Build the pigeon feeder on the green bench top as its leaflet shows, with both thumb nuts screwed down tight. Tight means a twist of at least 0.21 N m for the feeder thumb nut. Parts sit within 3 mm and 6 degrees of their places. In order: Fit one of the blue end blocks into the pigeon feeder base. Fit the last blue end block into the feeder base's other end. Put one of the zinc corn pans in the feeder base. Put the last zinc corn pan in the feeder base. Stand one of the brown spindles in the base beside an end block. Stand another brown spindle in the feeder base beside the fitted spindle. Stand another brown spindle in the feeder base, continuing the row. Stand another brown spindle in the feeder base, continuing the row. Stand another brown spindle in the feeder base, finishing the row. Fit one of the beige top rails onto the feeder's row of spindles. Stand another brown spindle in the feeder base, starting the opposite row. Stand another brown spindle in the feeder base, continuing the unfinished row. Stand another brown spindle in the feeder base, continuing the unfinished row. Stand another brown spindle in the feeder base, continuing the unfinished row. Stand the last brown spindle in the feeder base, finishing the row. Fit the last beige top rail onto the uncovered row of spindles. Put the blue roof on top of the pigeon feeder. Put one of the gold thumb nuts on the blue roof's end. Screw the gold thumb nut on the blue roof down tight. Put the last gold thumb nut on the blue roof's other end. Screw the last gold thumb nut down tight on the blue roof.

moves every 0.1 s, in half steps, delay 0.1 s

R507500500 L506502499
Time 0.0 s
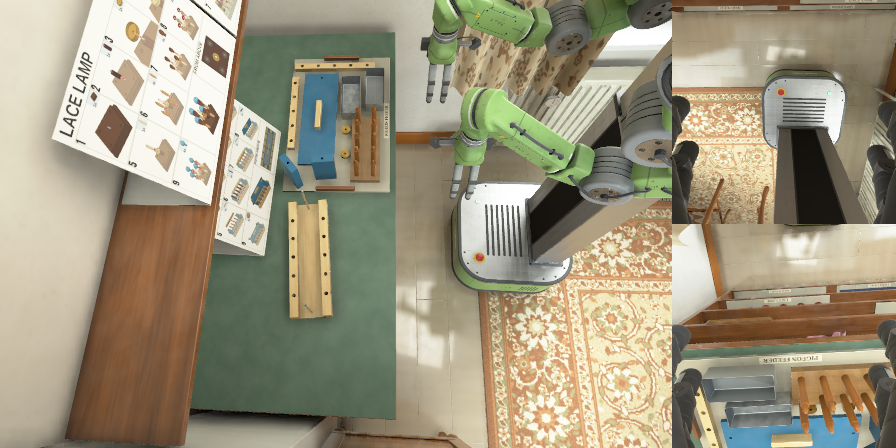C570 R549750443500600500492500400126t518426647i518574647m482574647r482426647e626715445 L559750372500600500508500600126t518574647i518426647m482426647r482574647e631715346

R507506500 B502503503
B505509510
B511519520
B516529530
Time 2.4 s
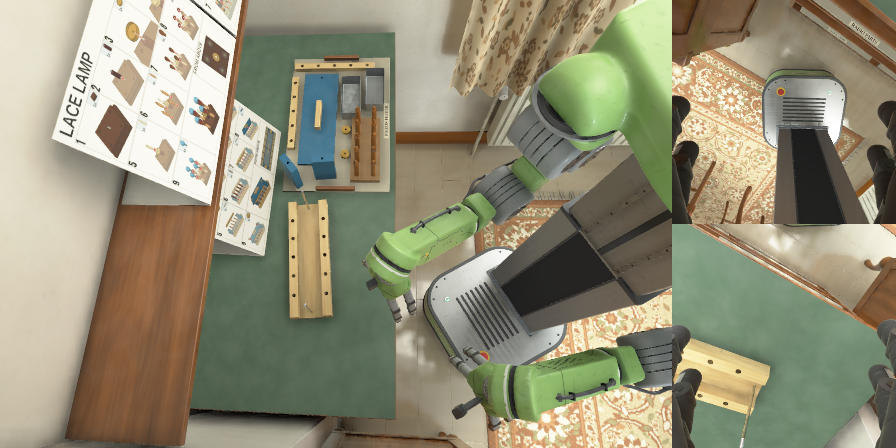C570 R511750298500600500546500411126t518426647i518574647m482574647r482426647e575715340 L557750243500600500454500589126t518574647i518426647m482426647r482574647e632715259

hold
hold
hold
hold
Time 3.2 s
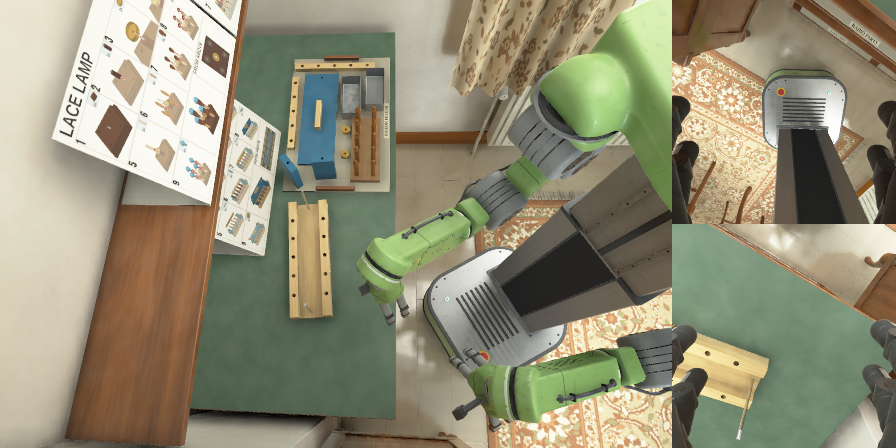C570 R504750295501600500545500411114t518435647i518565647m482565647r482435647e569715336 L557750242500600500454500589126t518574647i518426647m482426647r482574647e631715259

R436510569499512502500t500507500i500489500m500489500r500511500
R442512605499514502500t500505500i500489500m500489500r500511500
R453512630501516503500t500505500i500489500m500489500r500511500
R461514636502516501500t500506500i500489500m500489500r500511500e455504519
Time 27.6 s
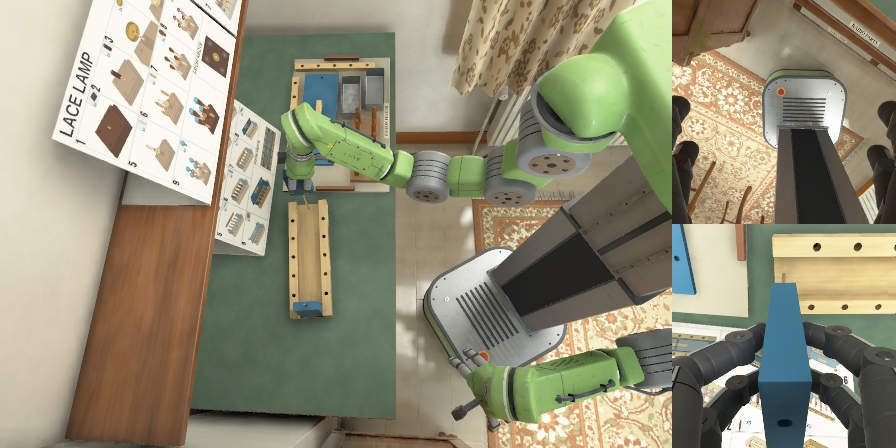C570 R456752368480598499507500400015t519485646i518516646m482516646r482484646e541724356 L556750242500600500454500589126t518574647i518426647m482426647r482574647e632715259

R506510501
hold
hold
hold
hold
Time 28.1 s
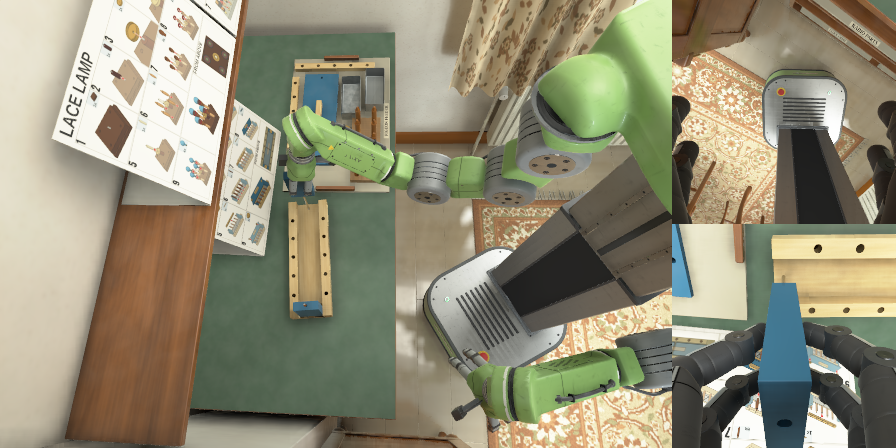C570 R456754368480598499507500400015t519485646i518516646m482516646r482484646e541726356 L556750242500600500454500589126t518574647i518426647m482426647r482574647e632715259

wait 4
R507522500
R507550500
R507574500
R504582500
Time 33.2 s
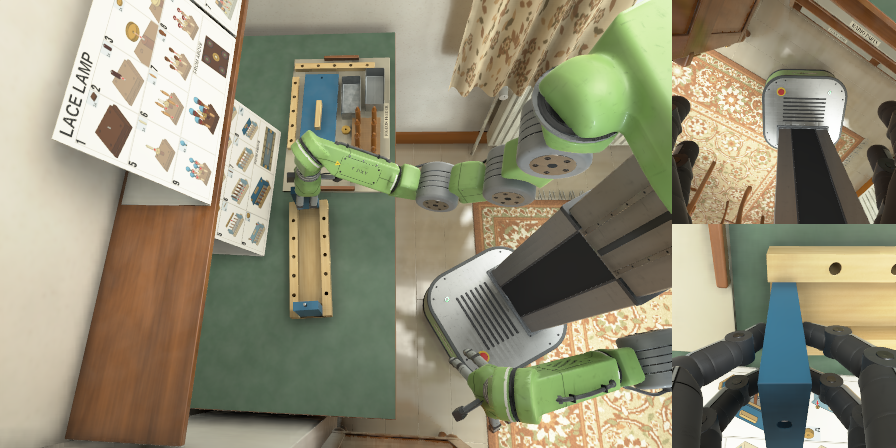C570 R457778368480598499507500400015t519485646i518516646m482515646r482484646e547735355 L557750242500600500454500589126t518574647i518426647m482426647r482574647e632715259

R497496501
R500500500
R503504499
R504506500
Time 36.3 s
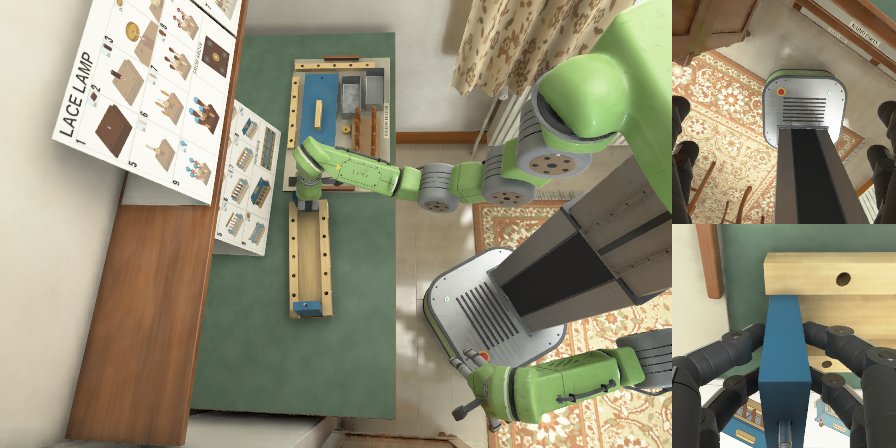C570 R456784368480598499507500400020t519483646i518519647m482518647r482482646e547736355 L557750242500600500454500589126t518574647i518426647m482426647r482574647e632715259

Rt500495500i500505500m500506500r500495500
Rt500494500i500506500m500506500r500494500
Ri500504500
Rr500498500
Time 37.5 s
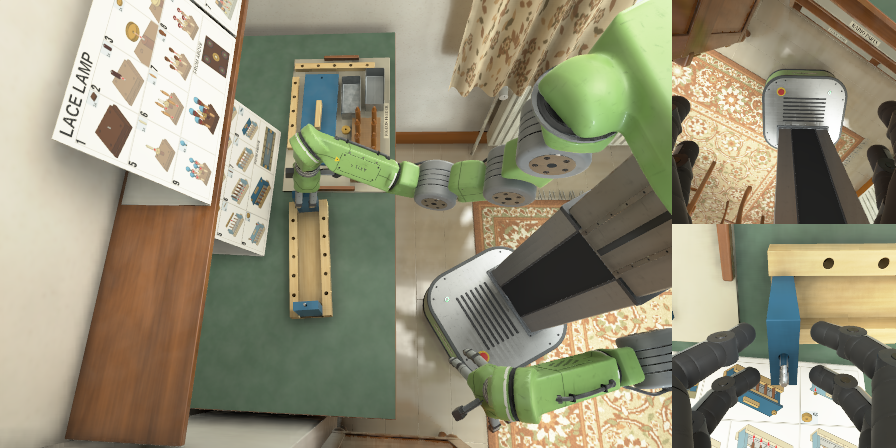C570 R457770369480598499506500400042t519471647i518529647m482529647r482471647e546733355 L557750242500600500454500589126t518574647i518426647m482426647r482574647e632715259

R539436547492528498500t500489500
R555454574489540495500
R570474597488548493500
R576494610489552491500
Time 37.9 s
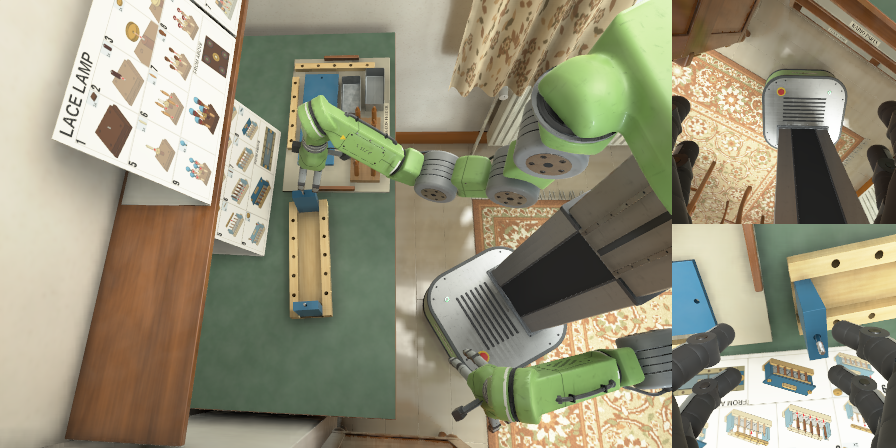C570 R467758382481598497480493402068t519458647i518542647m482542647r482458647e548729361 L557750242500600500454500589126t518574647i518426647m482426647r482574647e632715259

R577504615489552491500
R578514614491552492500
R576516613491550492500
R575518612494550491500
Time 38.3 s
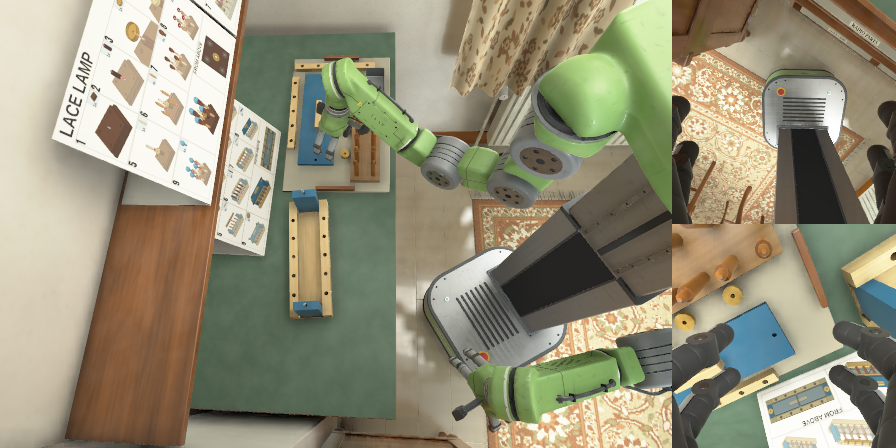C570 R480759402484599496450489414069t519458647i518542647m482542647r482458646e552729367 L557750242500600500454500589126t518574647i518426647m482426647r482574647e632715259

R575518612494550491500
R575520612495550492500
R573522611495550492500
R570526611496550491500
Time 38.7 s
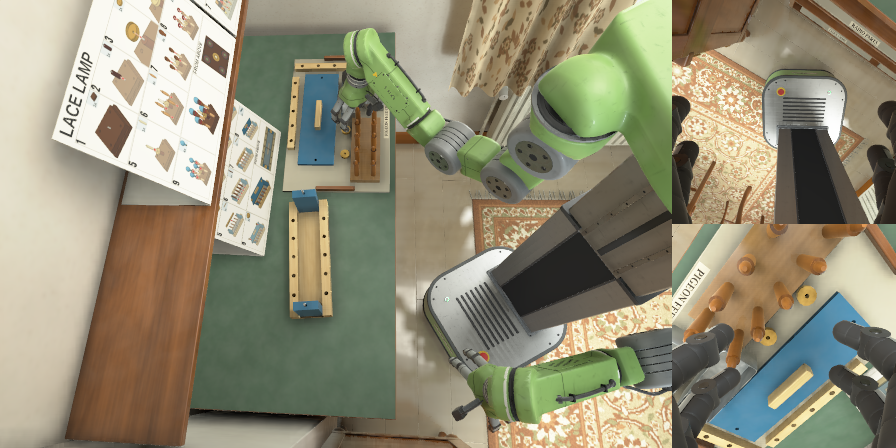C570 R494763425488599496423488438069t519458647i518542647m482543647r482458646e555729376 L557750242500600500454500589126t518574647i518426647m482426647r482574647e632715259

R565532613496552491500
R557544610499554490500
R547554607502554489500
R534562594505550489500
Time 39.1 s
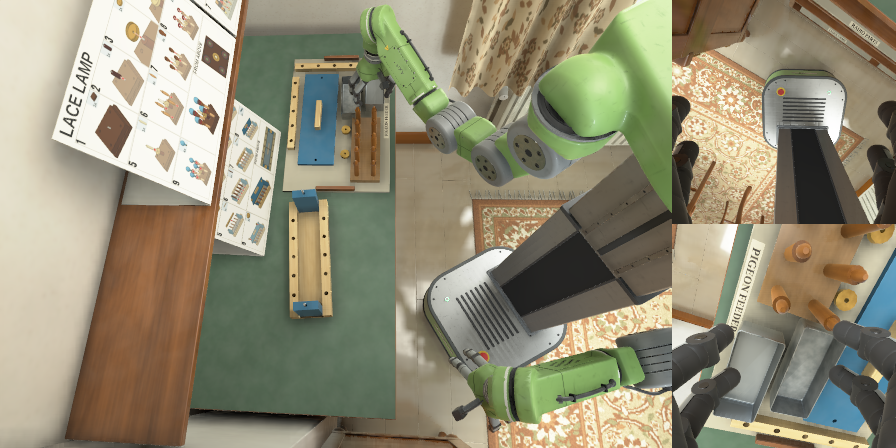C570 R506771448494600496405493471069t519458647i518542647m482543647r482458646e556727389 L557750242500600500454500589126t518574647i518426647m482426647r482574647e632715259

R523562580506546490500
R514552558506536494500
R507536537507524497500
R504518517
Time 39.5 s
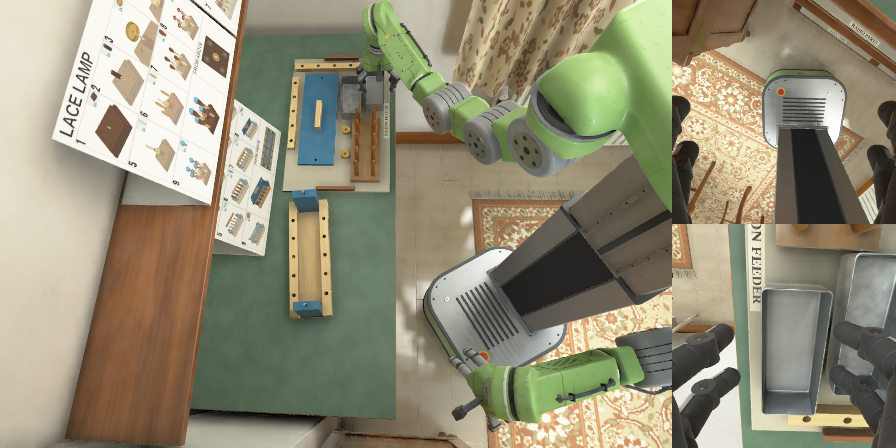C570 R511783463499600498400499500069t519458647i518542647m482543647r482458646e554722399 L556750242500600500454500589126t518574647i518426647m482426647r482574647e632715259

hold
hold
hold
hold
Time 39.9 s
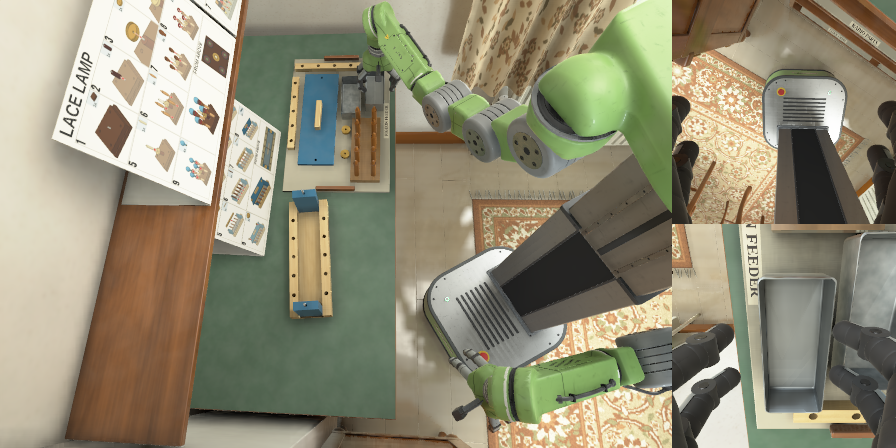C570 R511784465500600500400500502069t519458647i518542647m482543647r482458646e554722400 L557750242500600500454500589126t518574647i518426647m482426647r482574647e632715259

hold
R501502498
R501502498
hold
R503500499
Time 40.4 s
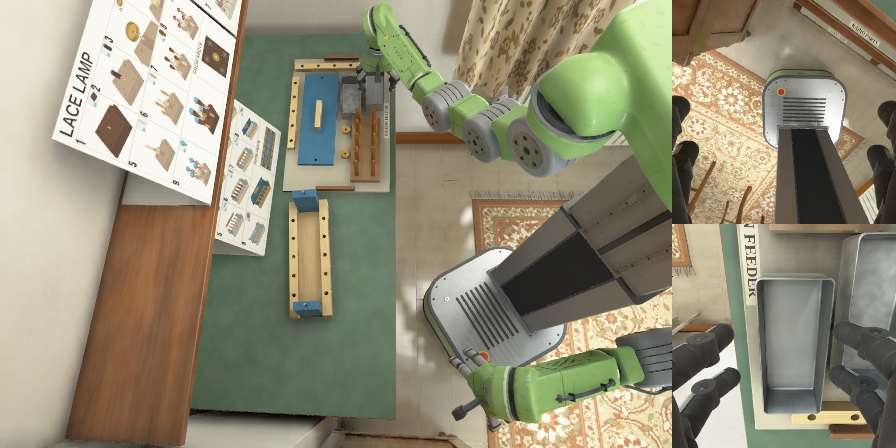C570 R511784465500600500400500502069t519458647i518542647m482543647r482458646e554722400 L556750242500600500454500589126t518574647i518426647m482426647r482574647e632715259

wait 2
R501510503500504500500
R499518506500506500500
R499520506
R501518503500502500500
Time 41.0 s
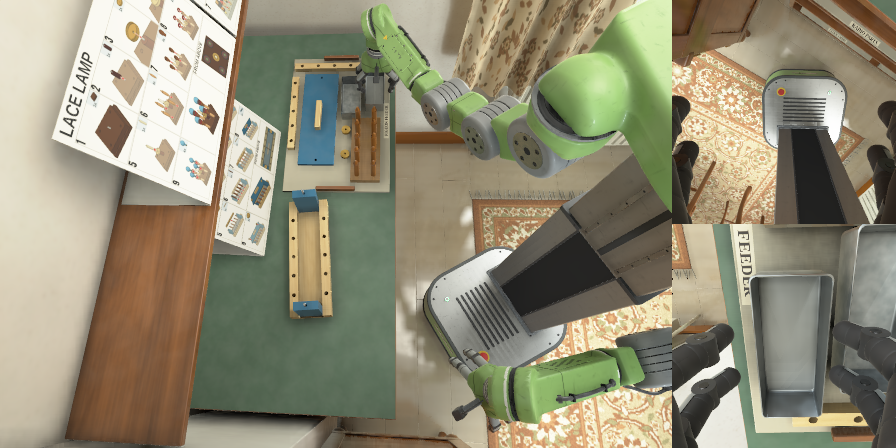C570 R510787466500600500400500505069t519458647i518542647m482543647r482458646e553721401 L557750242500600500454500589126t518574647i518426647m482426647r482574647e632715259

R502516501
R503514499
R503508499
R506502499500500500500
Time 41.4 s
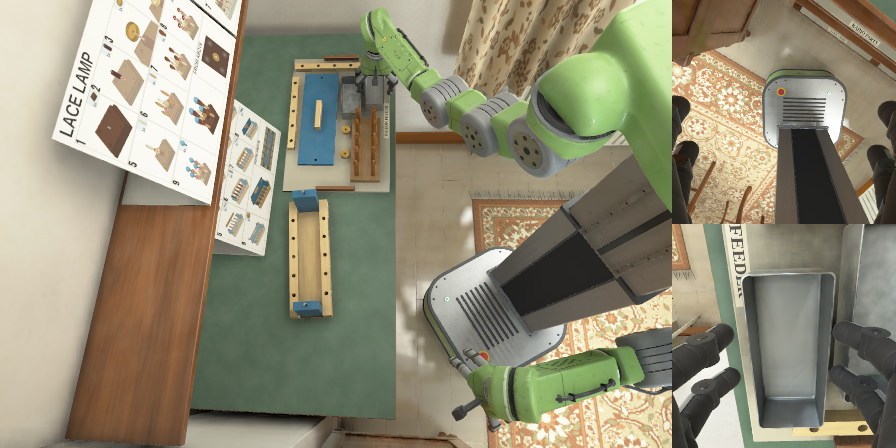C570 R510790466500600500400500505069t519458647i518542647m482543647r482458646e553720402 L556750242500600500454500589126t518574647i518426647m482426647r482574647e632715259

R509500496
R514500497
R517500499
R517500499
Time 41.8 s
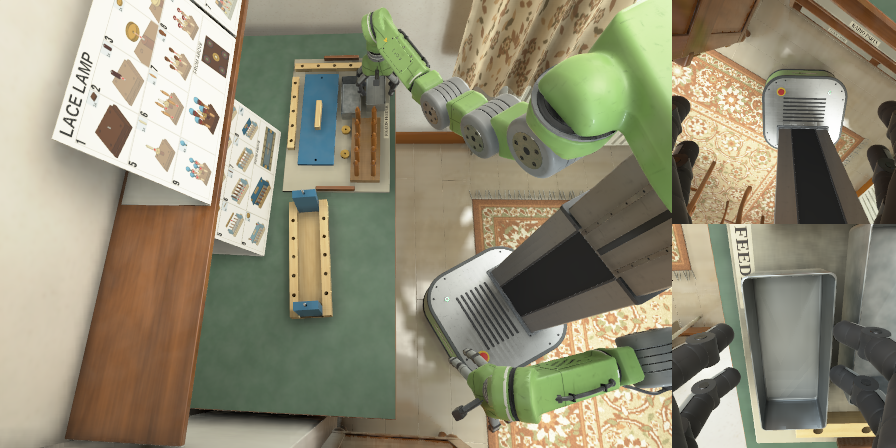C570 R511790466500600500400500505069t519458647i518543647m482543647r482458646e554721401 L556750242500600500454500589126t518574647i518426647m482426647r482574647e632715259

R515502498
R512502496
R504500493m500499500
R497500489
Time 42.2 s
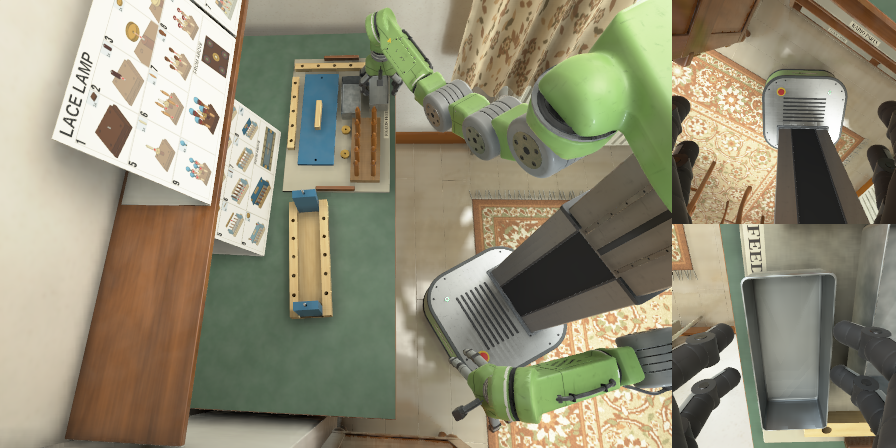C570 R513790465500600500400500505069t519458647i518543647m482543647r482458646e555722400 L557750242500600500454500589126t518574647i518426647m482426647r482574647e632715259

hold
hold
hold
hold
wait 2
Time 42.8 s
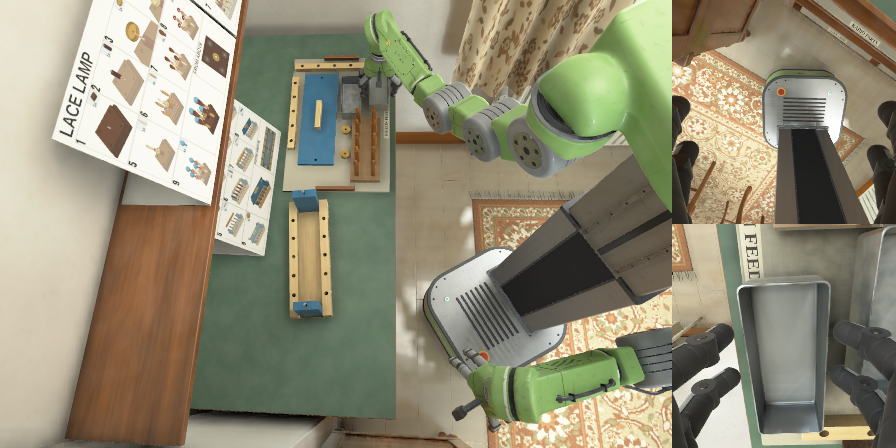C570 R512790464500600500400500505069t519458647i518543647m482543647r482458646e555723400 L557750242500600500454500589126t518574647i518426647m482426647r482574647e632715259

R503498499
hold
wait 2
R501504498500498500500
R501510498500496500500
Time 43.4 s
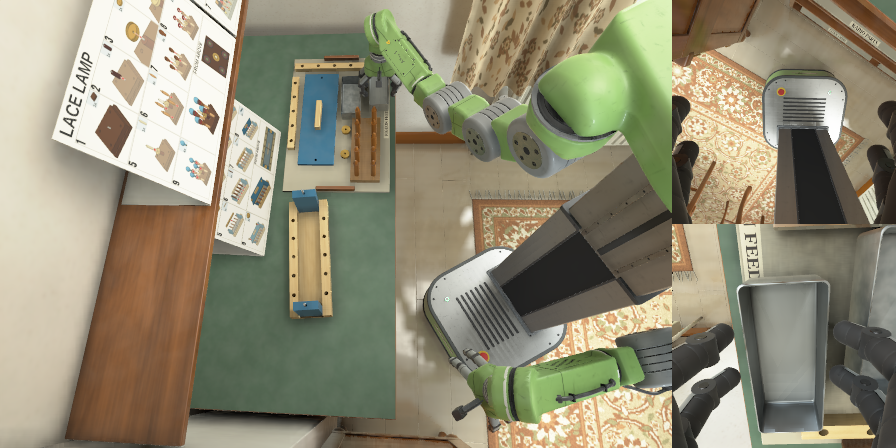C570 R512790464500600500400500505069t519458647i518543647m482543647r482458646e555723400 L556750242500600500454500589126t518574647i518426647m482426647r482574647e631715259

R501516498500496500500
R501516498
R502512497
hold
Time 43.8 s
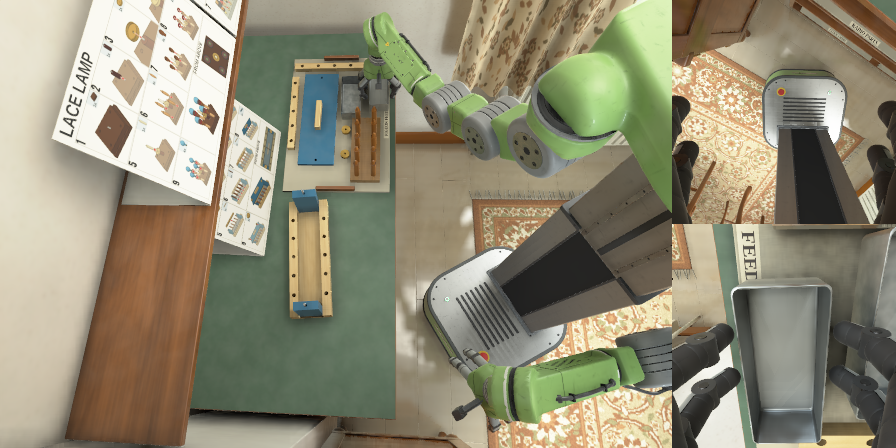C570 R512793464500600500400500503069t519458647i518543647m482543647r482458646e554722400 L556750242500600500454500589126t518574647i518426647m482426647r482574647e632715259

R506500499
R504498500t500503500i500497500m500497500r500503500
Rt500505500i500495500m500495500r500505500
Rt500505500r500505500
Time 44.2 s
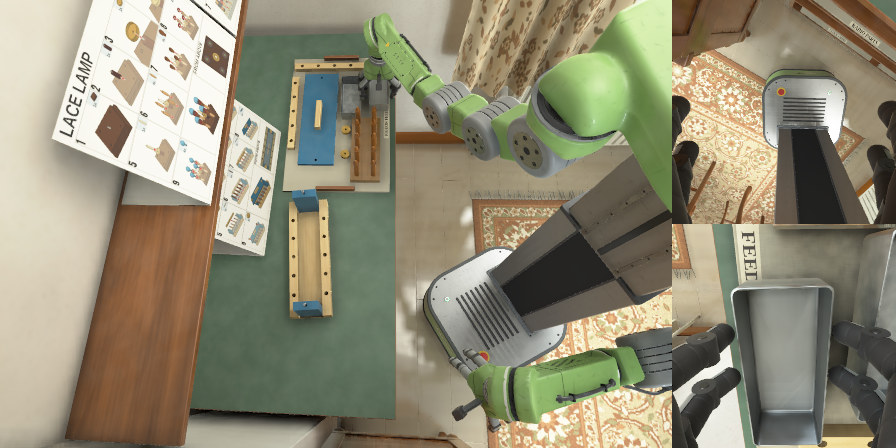C570 R512793464500600500400500503067t519459647i518542647m482541647r482459647e554722400 L557750242500600500454500589126t518574647i518426647m482426647r482574647e632715259

Rt500505500i500495500m500495500r500505500
Rt500504499i500494499m500494499r500506499
Rt500514497i500479496m500479496r500521496
Rt500524494i500465490m500465490r500534490
Rt500526493i500463488m500463488r500536488
Rt500523494i500468490m500467490r500532490
Rt500520495i500472492m500472492r500528492
Rt500517496i500475494m500475494r500525494
Rt500515497i500478495m500477495r500522495
Rt500514497i500479495m500479495r500521495
R503498499i500480496m500480496r500520496
R503488499t500513498i500481496r500519496
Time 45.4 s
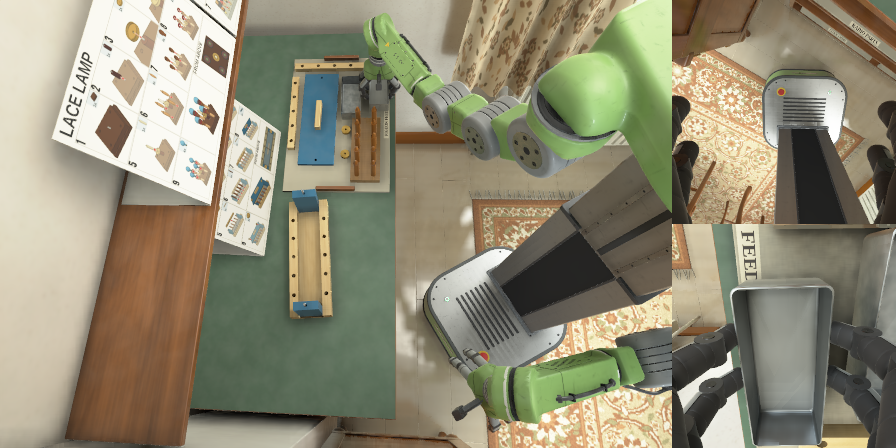C570 R512793464500600500400500503056t519464646i518536646m482536646r482464646e554722400 L556750242500600500454500589126t518574647i518426647m482426647r482574647e632715259

R501472498499498502500
R497446493499492502500
R491422488498486499500t500514497i500480496r500520496
R474400474498470499500
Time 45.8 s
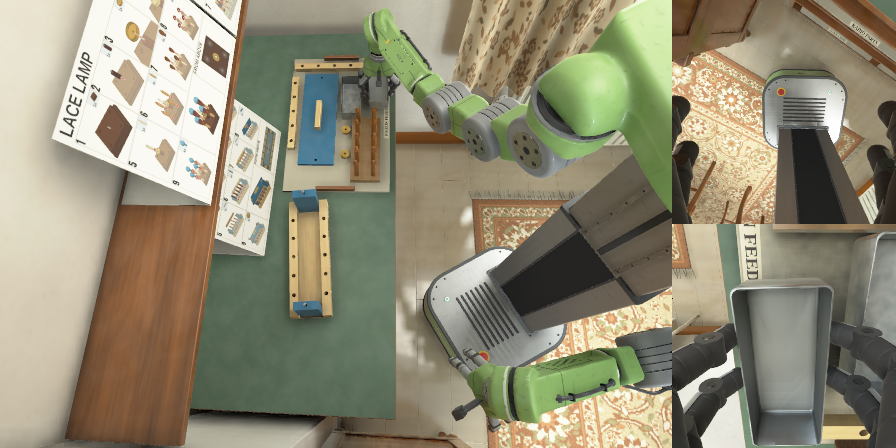C570 R511788464500600499400500501056t519464646i518536646m482536646r482464646e554722399 L556750242500600500454500589126t518574647i518426647m482426647r482574647e632715259

R460392459496454500500
R450402432494440499500
R448420409494432499500
R449444389494428501500
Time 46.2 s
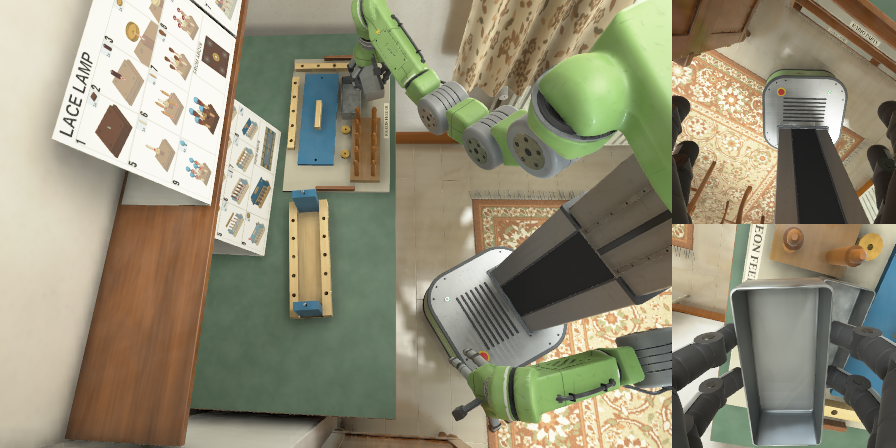C570 R502765454501600498406500466056t519464646i518536646m482536647r482464646e549719394 L557750242500600500454500589126t518574647i518426647m482426647r482574647e631715259

R453460377496426502500
R458474371498426503500 L507504500
R457480368497426505500
R460484367499426506500
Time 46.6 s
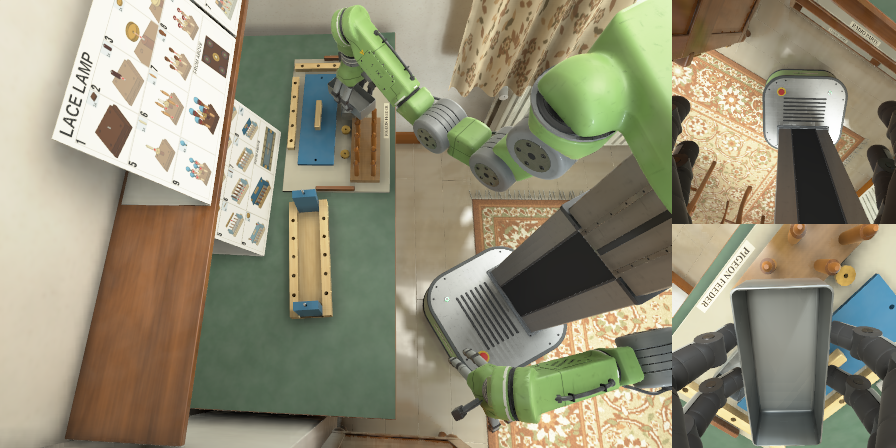C570 R493758433500600498430498429056t519464646i518536646m482536646r482464646e549720384 L556750242500600500454500589126t518574647i518426647m482426647r482574647e632715259

R462486366499424506500
R464488368499424506500
R464490368499424506500
R465492366500424507500
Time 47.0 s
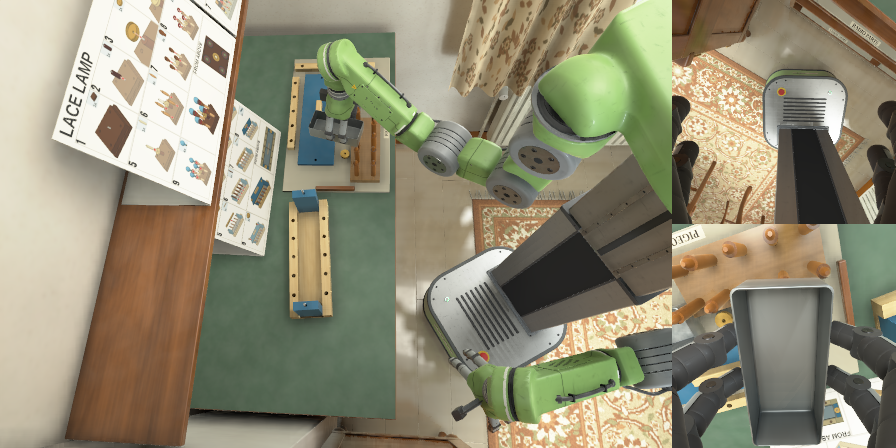C570 R484755406497600497475497403056t519464646i518536646m482536647r482464646e550720370 L556750242500600500454500589126t518574647i518426647m482426647r482574647e631715259

R468494365500424507500
R471498365500424507500
R471504367503424507500
R472518370504424505500
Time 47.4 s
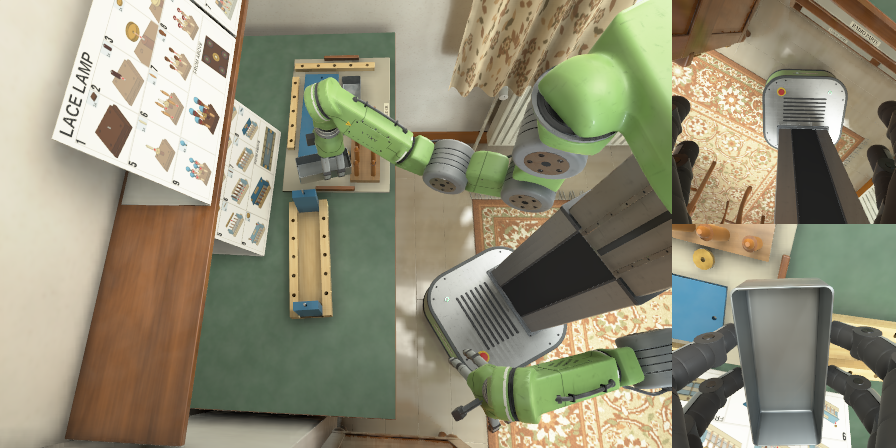C570 R476754379494600496528498404056t519464646i518536646m482536646r482464646e551720359 L556750242500600500454500589126t518574647i518426647m482426647r482574647e632715259

R470532373503424502500
R468548377503424499500
R466558383506422499500
R468564384506422499500
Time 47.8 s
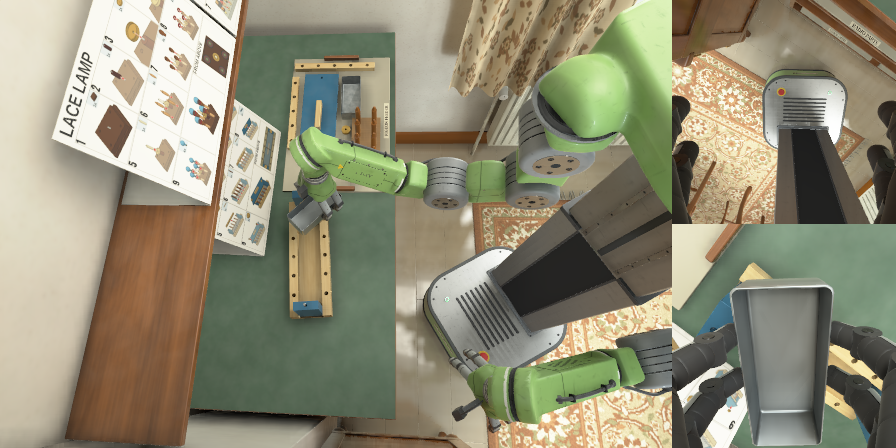C570 R468760353495600497574501432056t519464646i518536646m482536646r482464646e548722350 L557750242500600500454500589126t518574647i518426647m482426647r482574647e632715259

R470566388504424498500
R473560399504430498500
R478552414503438499500
R487538438502454501500
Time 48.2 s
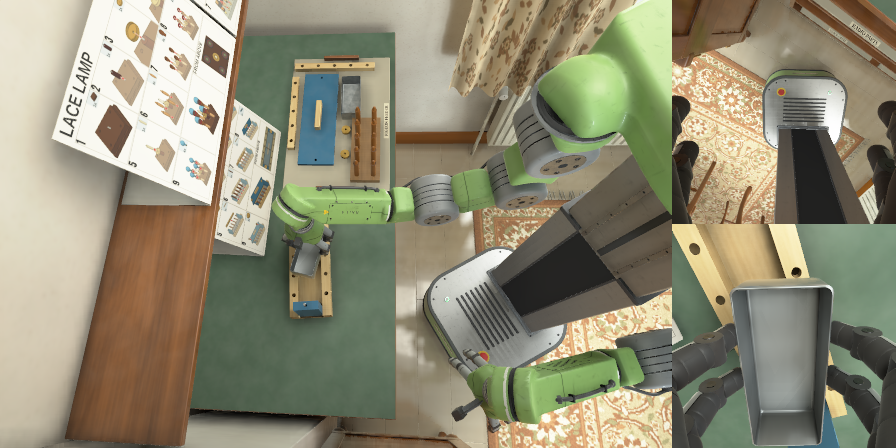C570 R460775328500600500599500485056t519464646i518536646m482536647r482464646e539724339 L556750242500600500454500589126t518574647i518426647m482426647r482574647e632715259

R494526461499470502500
R499512483499486502500
hold
hold
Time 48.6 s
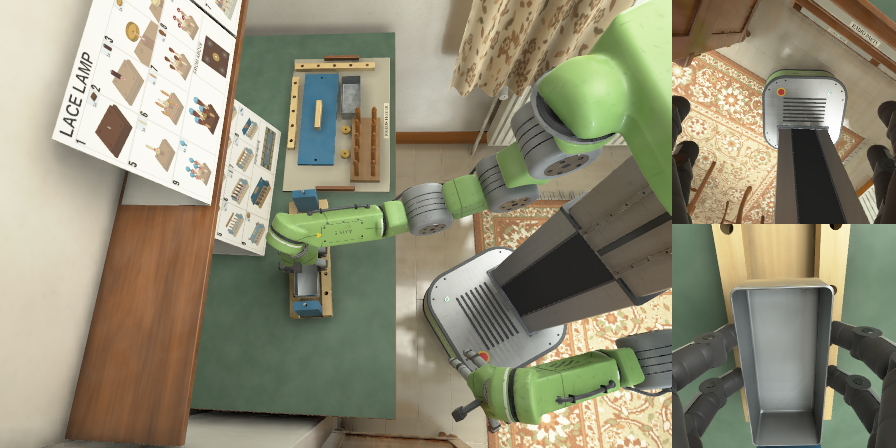C570 R458779320500600500600500504056t519464646i518536646m482536646r482464646e538724337 L556750242500600500454500589126t518574647i518426647m482426647r482574647e632715259

hold
R508502486499500502500
R510508473
R509514477
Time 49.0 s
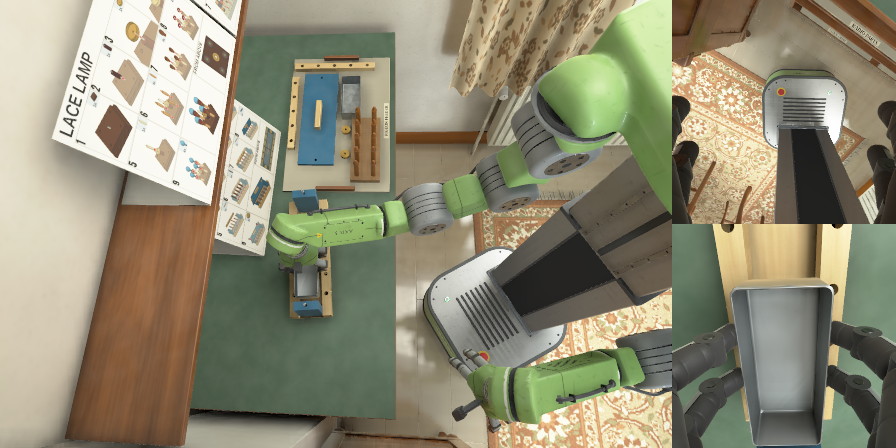C570 R458780319500600500600500504056t519464646i518536646m482536646r482464646e538724336 L556750242500600500454500589126t518574647i518426647m482426647r482574647e632715259

R508516491
R507520500
R506524501
R507528504
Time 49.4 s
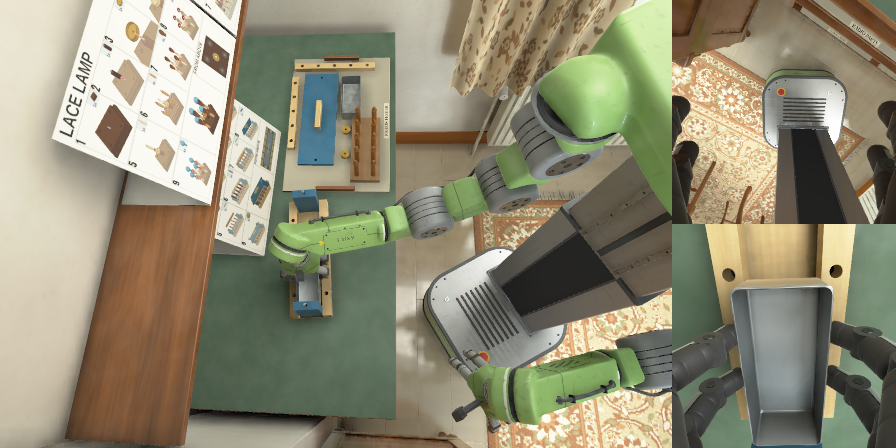C570 R458783316500600500600500504056t519464646i518536646m482536646r482464646e538725336 L556750242500600500454500589126t518574647i518426647m482426647r482574647e632715259

R508530502
R505528503
R506526501
R506516501501500503500
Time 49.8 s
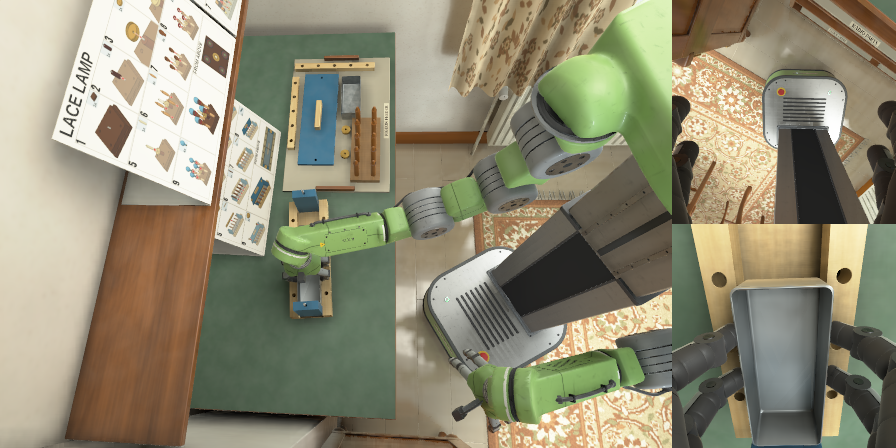C570 R458789316500600500600500504056t519464646i518536646m482536646r482464646e538727336 L556750242500600500454500589126t518574647i518426647m482426647r482574647e632715259

hold
hold
Rt500511498i500485497m500485497r500515497
Rt500504499i500495499m500495499r500505499
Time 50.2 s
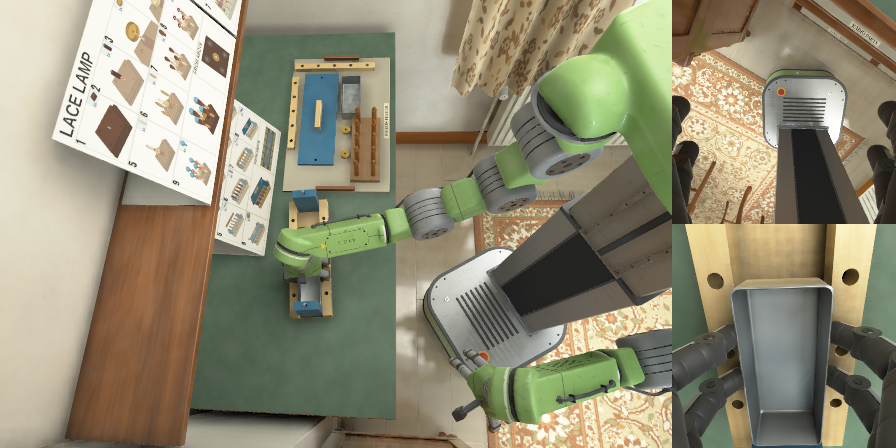C570 R458791316499600500600501504058t519463646i518537646m482537646r482463646e539728336 L556750242500600500454500589126t518574647i518426647m482426647r482574647e632715259

Rt500499500i500501500m500501500r500499500
Rt500499500i500501500m500501500r500499500
Rt500498500i500502500m500502500r500499500
Rt500498500i500502500m500502500r500498500
Rt500495500i500506500m500506500r500495500
Rt500495500i500506500m500507500r500494500
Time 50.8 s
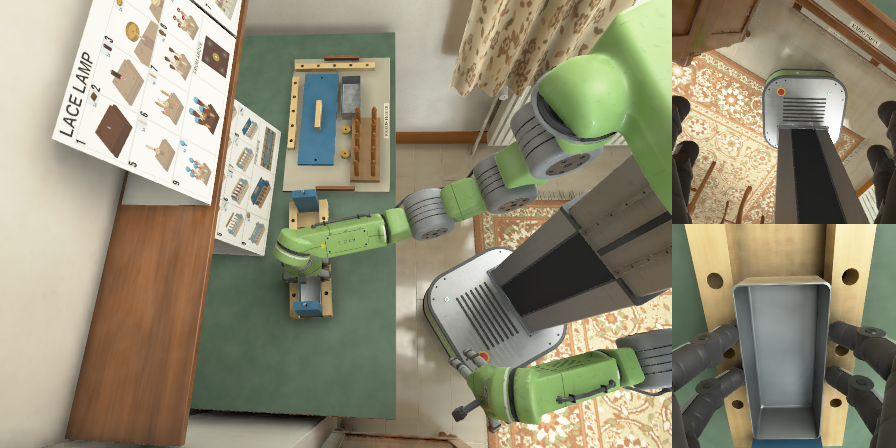C570 R458791316499600500600501504063t519460646i518539646m482539646r482461646e539728336 L556750242500600500454500589126t518574647i518426647m482426647r482574647e632715259

Ri500504500r500496500
Rm500502500
hold
R505492503
R505484503
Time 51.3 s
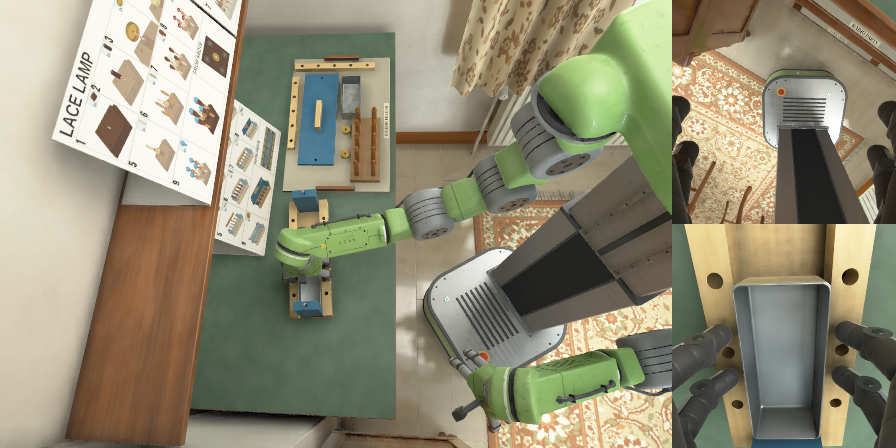C570 R458791316499600500600501504071t519456646i518544646m482545646r482456646e539728336 L556750242500600500454500589126t518574647i518426647m482426647r482574647e632715259

R505478503
R506480501
R506488501
hold
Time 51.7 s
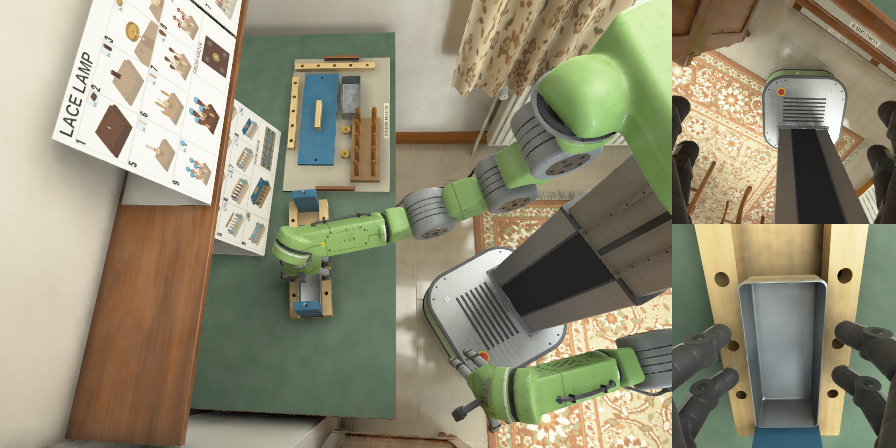C570 R458788316499600500600501504071t519456646i518544646m482545646r482456646e539727336 L556750242500600500454500589126t518574647i518426647m482426647r482574647e632715259

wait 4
R505500503
hold
Re461446488
Re462448486
Re462446486
Re462446486
Re462446486
hold
R506498501 L508508502
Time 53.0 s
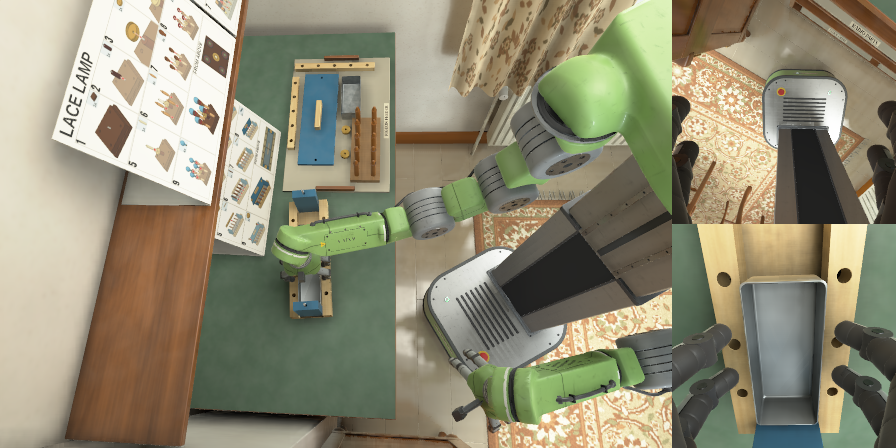C570 R458787316499600500600501504071t519456646i518544646m482545646r482456646e539727336 L556750242500600500454500589126t518574647i518426647m482426647r482574647e632715259

Re465494488 L508518502e463516491
Re465502488 L506528501e460528492
Re463508487 L506534501e463534491
Re462506489 L506536501e462534493
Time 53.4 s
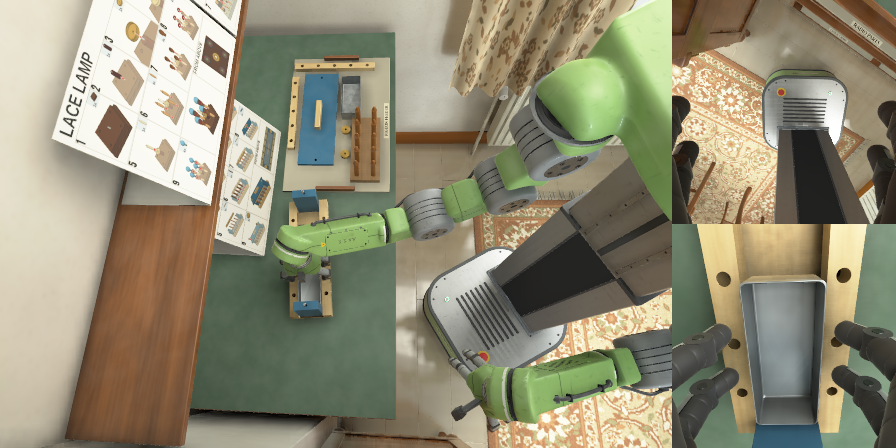C570 R458787316498600500600502504071t519456646i518544646m482545646r482456646e539729336 L557753242500600500454500589126t518574647i518426647m482426647r482574647e632718259

Re462506489 L506538501e462536493
Re462504489 L506534501e462532493
Re462502489 L505526503e462524493
R505500503e462498489 L505516503e462516493
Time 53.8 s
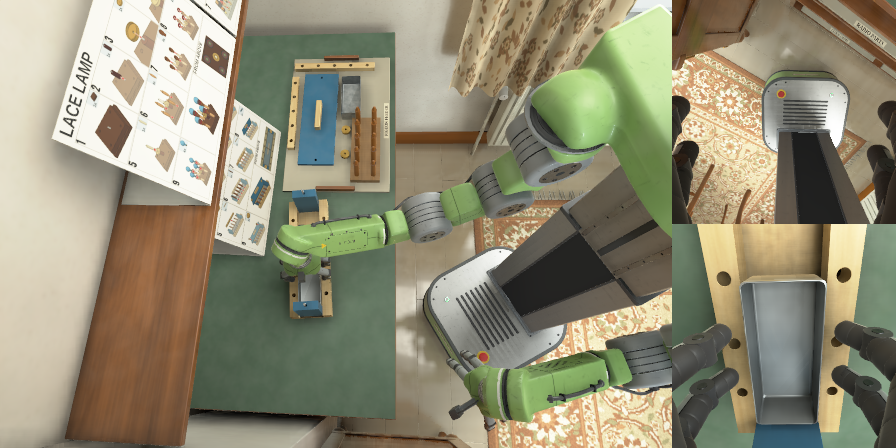C570 R458787316499600500600501504071t519456646i518544646m482545646r482456646e538733335 L557760242500600500454500589126t518574647i518426647m482426647r482574647e632724259

Le465506492
Re467488489 Le465502492
hold
hold
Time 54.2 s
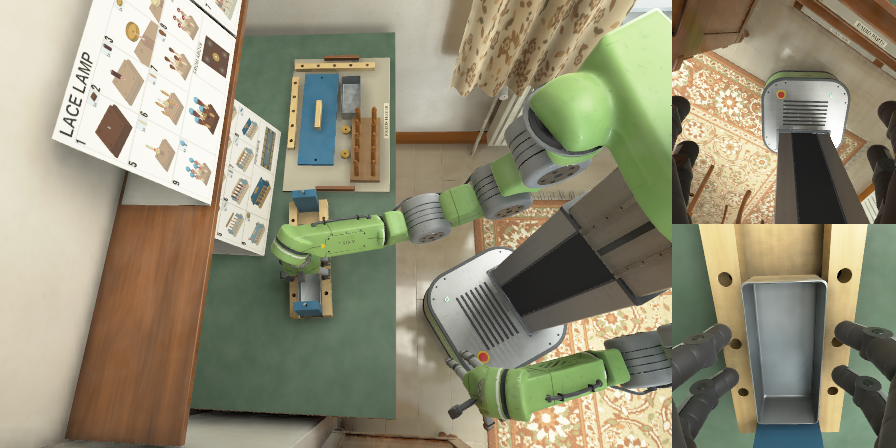C570 R458787316499600500600501504071t519456646i518544646m482545646r482456646e538734335 L557761242500600500454500589126t518574647i518426647m482426647r482574647e632726259

R507498504 L506502501
R512490515502510501500t500498500i500502500m500501500r500498500
R518478532502522501500
R526464556503540502500i500502500
R536452579505556503500m500501500
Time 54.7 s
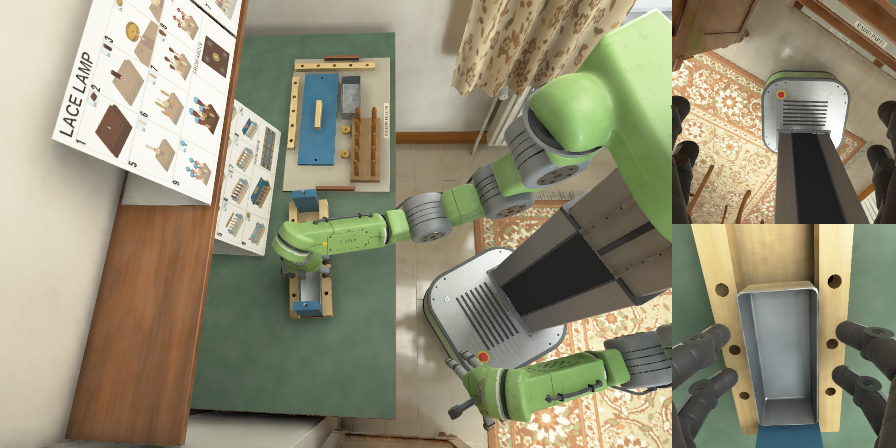C570 R459785319498600501600502497074t519455646i518545646m482545646r482455646e539735337 L557761242500600500454500589126t518574647i518426647m482426647r482574647e632726259

R545442596506568506500
R549438608506578506500
R550444618504582505500
R548452621502582504500
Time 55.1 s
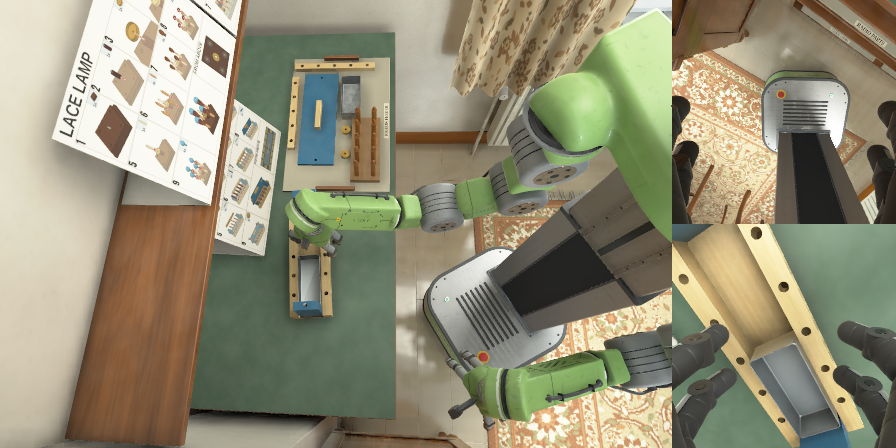C570 R468772340495600506584508447075t519454646i518546646m482546646r482455646e549735345 L557761242500600500454500589126t518574647i518426647m482426647r482574647e632726259

R543466628500580504500
R538478634500580504500
R534492639497578501500
R532498639497576501500
